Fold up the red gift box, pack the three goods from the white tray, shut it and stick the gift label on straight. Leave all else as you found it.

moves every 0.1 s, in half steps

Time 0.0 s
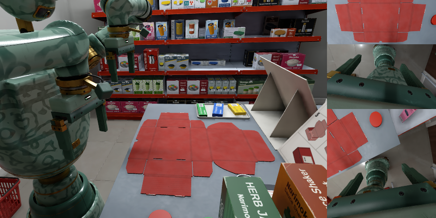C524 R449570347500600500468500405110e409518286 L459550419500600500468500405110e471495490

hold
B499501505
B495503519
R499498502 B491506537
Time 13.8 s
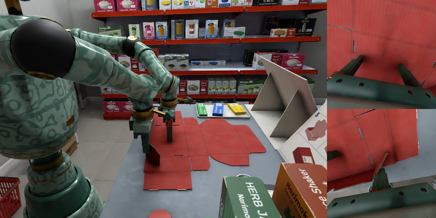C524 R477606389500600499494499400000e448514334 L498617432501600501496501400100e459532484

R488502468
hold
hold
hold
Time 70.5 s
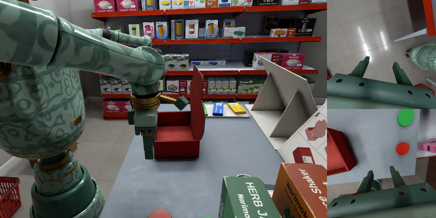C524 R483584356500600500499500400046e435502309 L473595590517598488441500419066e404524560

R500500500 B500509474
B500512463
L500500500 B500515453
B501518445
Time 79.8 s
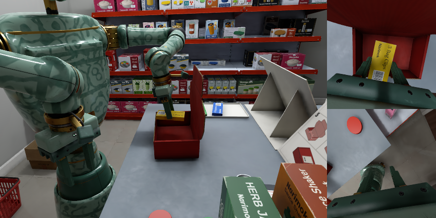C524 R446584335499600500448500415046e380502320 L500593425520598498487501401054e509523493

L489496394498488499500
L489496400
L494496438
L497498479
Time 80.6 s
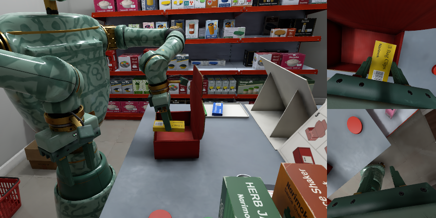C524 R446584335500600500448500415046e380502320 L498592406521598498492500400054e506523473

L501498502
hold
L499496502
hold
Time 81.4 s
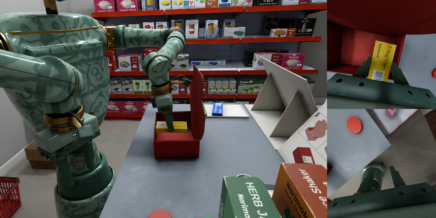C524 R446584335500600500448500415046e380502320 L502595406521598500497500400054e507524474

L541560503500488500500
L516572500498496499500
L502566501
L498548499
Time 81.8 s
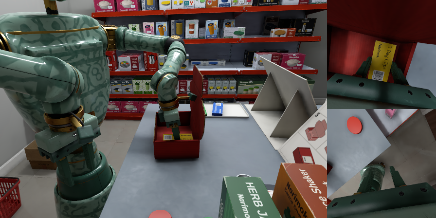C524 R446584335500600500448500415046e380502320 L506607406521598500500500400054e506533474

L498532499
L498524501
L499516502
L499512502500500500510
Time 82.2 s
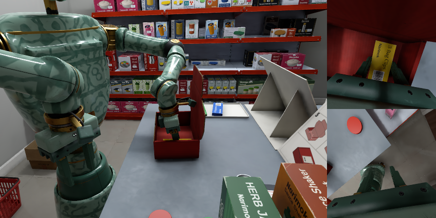C524 R446584335500600500448500415046e380502320 L506613406521598500500500400054e505536473

L500508500500500500507
hold
hold
L498490501
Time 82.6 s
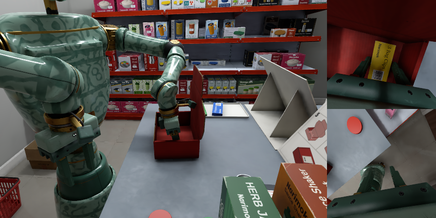C524 R446584335500600500448500415046e380502320 L506614406521598500500500400061e505537473

L498452501
L500414506
L500400523
L496410547
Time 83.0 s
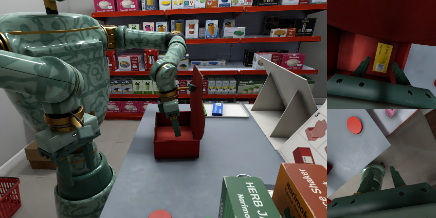C524 R446584335500600500448500415046e380502320 L506597409521598499500499400061e507528477

L497442574502504501500
L498474593502510501500
L499494599502520501500
L496500594502530501500
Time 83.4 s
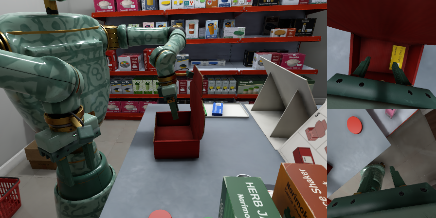C524 R446584335500600500448500415046e380502320 L505592428521598497489499401061e509523495

L496502592502536499500
L496502592501538498500
L496502592500538500500
L496502592502538501500
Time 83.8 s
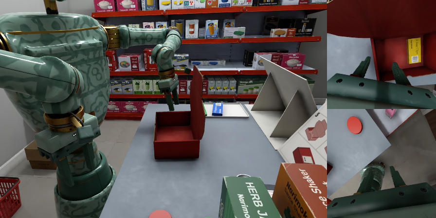C524 R446584335500600500448500415046e380502320 L504592445520598492465499406061e505525518

L494502592502538501500
L494504592502538501500
L496502592502536501500
L497502590502536501500
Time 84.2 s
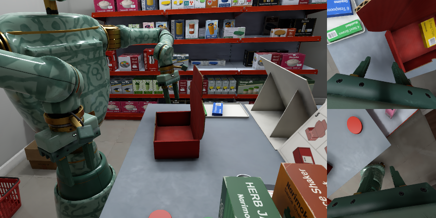C524 R446584335500600500448500415046e380502320 L502592466516598487438499421061e493525541

L497502590502538501500
L501502589501538498500
L523502578501538498500
L547502564502538501500
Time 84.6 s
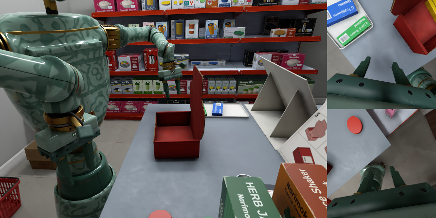C524 R446584335500600500448500415046e380502320 L505593484513598482419500442061e475523558

L568504539502538501500
L583504516500538500500
L588502503500538500500
L587502498501538498500
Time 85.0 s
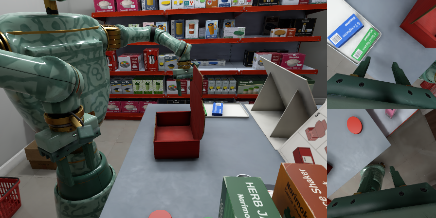C524 R446584335500600500448500415046e380502320 L522594487506598480406499466061e478523556

L587502498501538498500
L587502498501538498500
L587502498501538498500
L587504498499538498500e549504447
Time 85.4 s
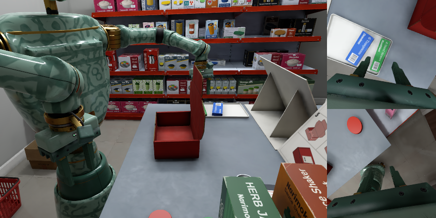C524 R446584335500600500448500415046e380502320 L541595488501598479400499494061e488525547

L587504498499538498500e549502441
L587506498501538498500e552504429
L581520499501538498500
L570528500501534498500
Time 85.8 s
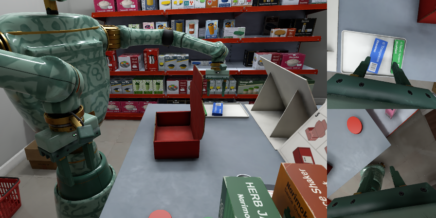C524 R446584335500600500448500415046e380502320 L559598488495598479402499521061e499526532

L541522501501522498500
hold
L500500500
hold
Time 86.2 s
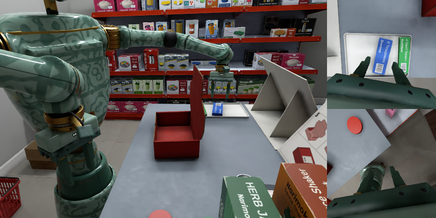C524 R446584335500600500448500415046e380502320 L563600488494598479404500528061e502529525

L500506500
L497534497
L493562494
L493562496
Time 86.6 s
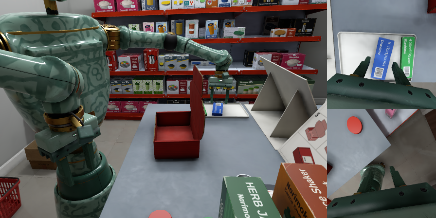C524 R446584335500600500448500415046e380502320 L562608487494598480404500528061e502532524

L496546499
L498530499
L500520500
L499510502
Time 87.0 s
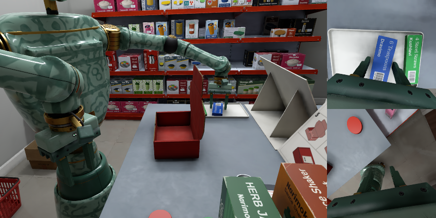C524 R446584335500600500448500415046e380502320 L562615487494598480404500528061e502535522

hold
hold
L500498500500498500494
hold
L498500499500500500494
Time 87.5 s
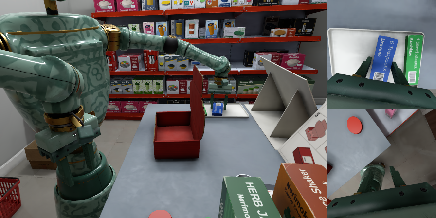C524 R446584335500600500448500415046e380502320 L562615487494598480404500527055e502535522

hold
L499500502500500500494
hold
hold
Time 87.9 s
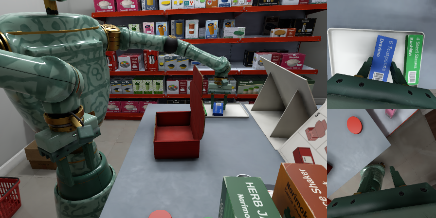C524 R446584335500600500448500415046e380502320 L562615487494598480404500527050e502536522

L498498499
L498498499500500500494
hold
hold
L496454501500498500500
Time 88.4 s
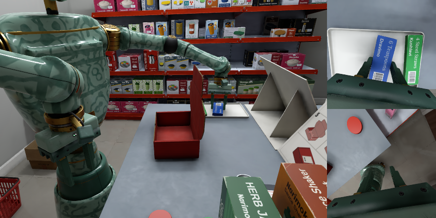C524 R446584335499600500448500415046e380502320 L562614487494598480404500527050e502535522

L487412501500494500500
L470406502500482500500
L451426504500470500500
L437452502500464500500
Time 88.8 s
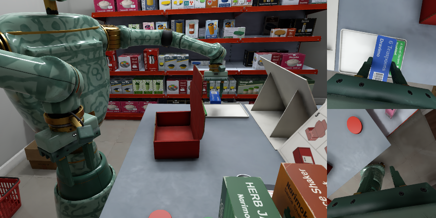C524 R446584335499600500448500415046e380502320 L555597487499598479401501511050e497527534

L429472502499462502500
L423486502499460502500
L421492502499462502500
L421494502499462502500
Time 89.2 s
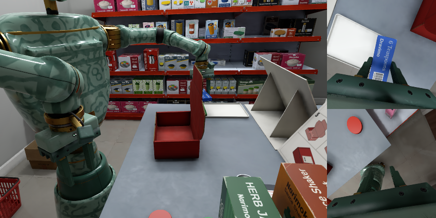C524 R446584335499600500448500415046e380502320 L541595487504598479401501486050e488525547

L420496504499462502500
L420496504501462502500
L419496501499462502500
L419496501499460502500
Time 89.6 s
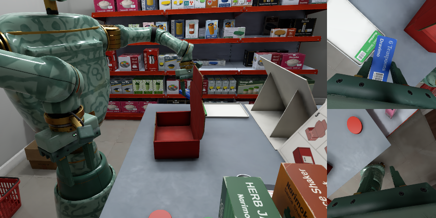C524 R446584335499600500448500415046e380502320 L522594487510598481410501456050e479524555

L419496499499460502500
L423496492499462502500
L429496479499464502500
L440496459499462502500
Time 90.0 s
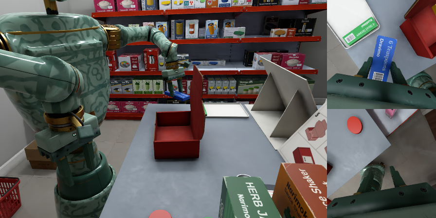C524 R446584335500600500448500415046e380502320 L506593484514598484426500432050e474523558

L455496443500462500500
L473498429500462500500
L488498422499462502500e580508426
L494498420499462502500
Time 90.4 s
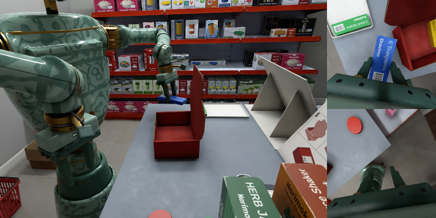C524 R446584335499600500448500415046e380502320 L502593469518598489448500414050e487525547

L498496421500462500500
L496498422498462499500
L498496421498462499500
L498496421498462499500
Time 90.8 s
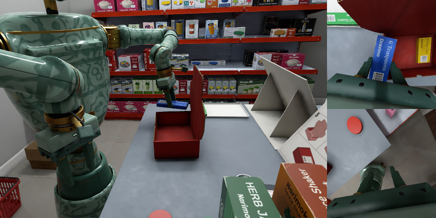C524 R446584335499600500448500415046e380502320 L501593454520598494471500404050e501525527

L498496421499462502500
L498496421499464502500
L497496417498468499500
L495496408498482499500
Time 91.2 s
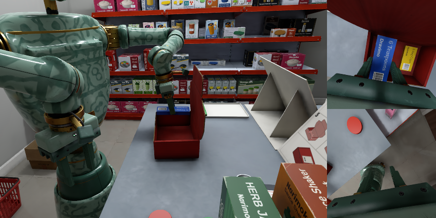C524 R446584335499600500448500415046e380502320 L502592434521598500499500400050e508524505

L495496403498494499500
L497496435
hold
L500498500
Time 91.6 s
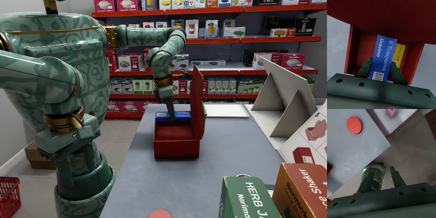C524 R446584335499600500448500415046e380502320 L502592423521598500500500400050e509524491

hold
L500504500
L510526501
L518550503500498500500
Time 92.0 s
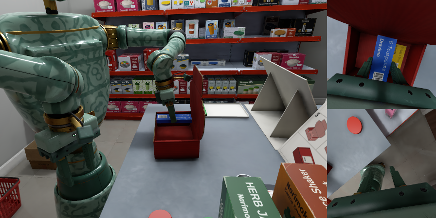C524 R446584335500600500448500415046e380502320 L503596423521598500500500400050e509525491

L514562502
L504564499
L500556500
L499546502
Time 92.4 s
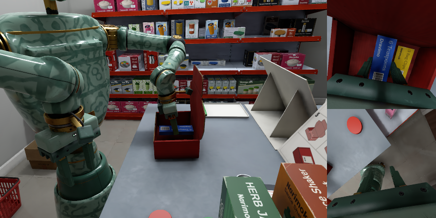C524 R446584335500600500448500415046e380502320 L504609424521598500500500400050e508534490

L499532502
L498522501
L498514499
L500512500500500500510
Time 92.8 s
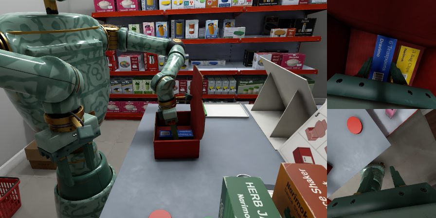C524 R446584335500600500448500415046e380502320 L504614424521598500500500400050e507537490

L500508500500500500507
hold
hold
L499490502
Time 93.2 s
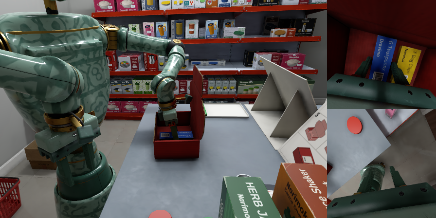C524 R446584335500600500448500415046e380502320 L504615424521598500500500400057e507538490

L499450502
L498410506
L498396524
L498408547502504501495
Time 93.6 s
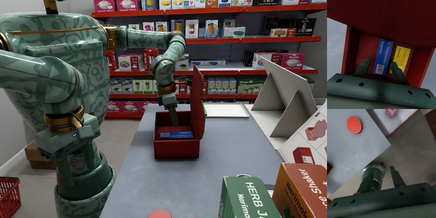C524 R446584335500600500448500415046e380502320 L504597427521598499500499400055e509529493

L499440566502516501500
L498476578500530500500
L497494582500538500500
L496500584502540501500
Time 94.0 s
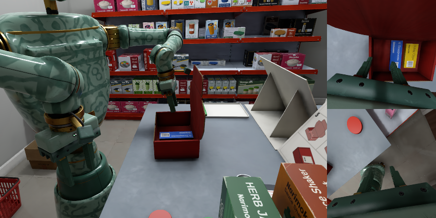C524 R446584335500600500448500415046e380502320 L503592443520598494478499403052e507525512

L496502584502538499500
L496502584502538499500
L495502581502538501500
L494502583502538501500
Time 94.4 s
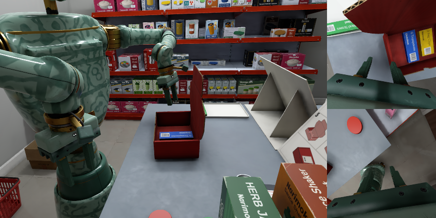C524 R446584335500600500448500415046e380502320 L502592460518598489451500413052e497526534

L496502584500540500500
L497502582500540500500
L499502582502538501500
L506502580502538501500
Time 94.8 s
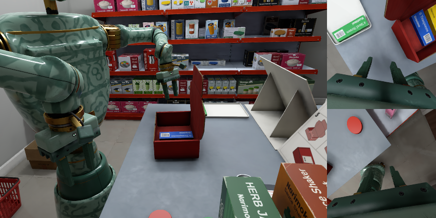C524 R446584335500600500448500415046e380502320 L502593478514598485428500430052e481524553

L528502567500540500500
L548504552500540500500
L567504530500540500500
L577504512501540498500
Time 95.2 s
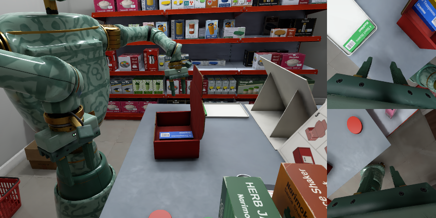C524 R446584335500600500448500415046e380502320 L511593487510598481413499451052e473522559

L581504501501540498500
L579502498501540498500
L580502496501540498500
L580506496501540498500
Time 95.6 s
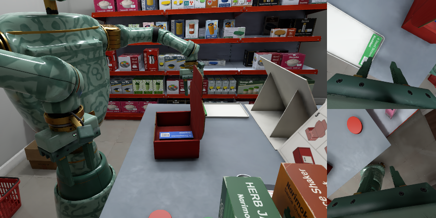C524 R446584335500600500448500415046e380502320 L530595487504598479402500482052e482524553

L573518497500540500500
L563528498501536498500e540508459
L537520500501522498500e526502472
hold
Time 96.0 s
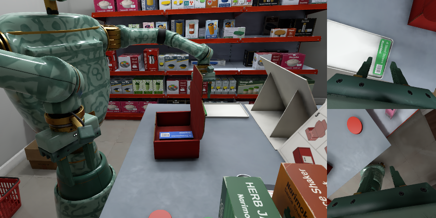C524 R446584335499600500448500415046e380502320 L541599487499598479400499503052e490525544

hold
L498500501
hold
hold
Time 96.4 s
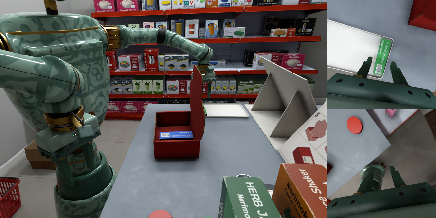C524 R446584335500600500448500415046e380502320 L541599487499598479400500503052e490525544

L498534501500502500500
L498564501
L498564499
L500546500
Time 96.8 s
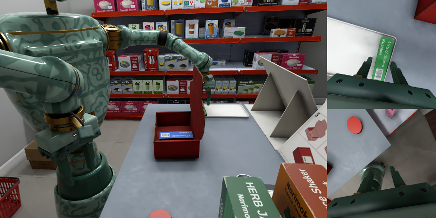C524 R446584335499600500448500415046e380502320 L541609487499598479400499504052e492528542

L500530500
L498520499
hold
L499502502
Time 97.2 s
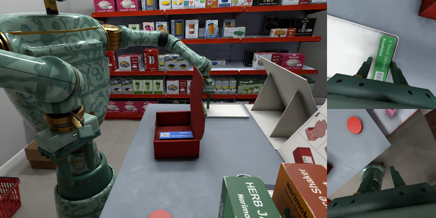C524 R446584335500600500448500415046e380502320 L541614487499598479400500504052e492529541

hold
L499500502500500500494
L498500499
L498500499500500500494
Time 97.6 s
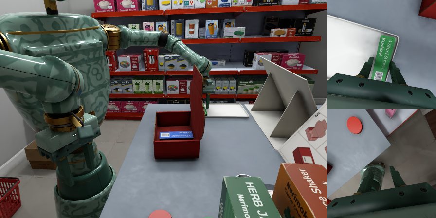C524 R446584335500600500448500415046e380502320 L541614487499598479400500504040e492529541

hold
L500498500500500500494
hold
L500498500500500500494
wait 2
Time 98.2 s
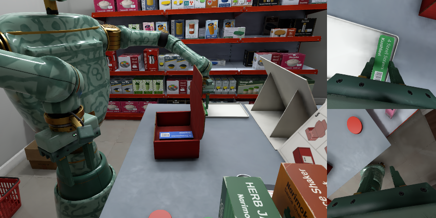C524 R446584335499600500448500415046e380502320 L541614487499598479400500504039e492529541

L496458501501494498500
L489422503501488498500
L477418502500478500500
L465438501499468502500
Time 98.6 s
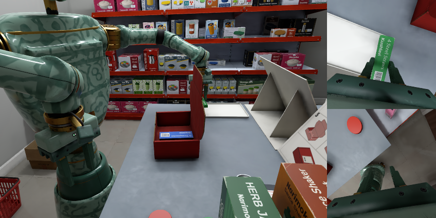C524 R446584335500600500448500415046e380502320 L537601487502598479400501492039e489526546

L454456500499462502500
L446470502499462502500
L439480503499462502500
L437488502500462500500
